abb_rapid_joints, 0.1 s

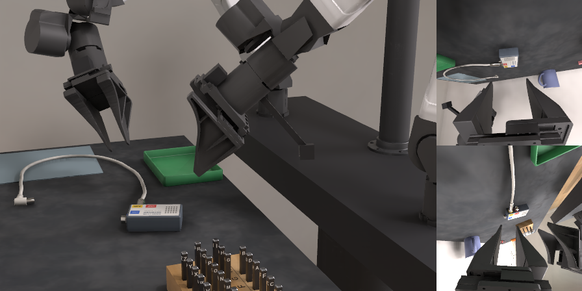R joints 21 34 83 49 47 -38, 431 -58 101, -8 70 -71, -89 28 37, 28. L joints 45 -9 142 1 110 19, 332 88 102, 72 -24 -65, 31 95 0, 65. Camera 601 995 413, -29 -91 -29, -95 31 -1
T_ROB_R: MoveAbsJ [20.6,34.3,82.7,49.2,47.0,-38.5], vmax, fine, tool0;
T_ROB_R: g_MoveTo 27.6;
T_ROB_L: MoveAbsJ [45.5,-8.9,141.8,1.3,110.2,18.5], vmax, fine, tool0;
T_ROB_L: g_MoveTo 64.5;

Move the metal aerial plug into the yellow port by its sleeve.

T_ROB_R: MoveAbsJ [20.4,34.1,82.6,49.9,47.0,-38.8], vmax, fine, tool0;
T_ROB_L: MoveAbsJ [45.7,-9.9,141.8,3.0,110.3,18.7], vmax, fine, tool0;
T_ROB_L: g_MoveTo 64.3;
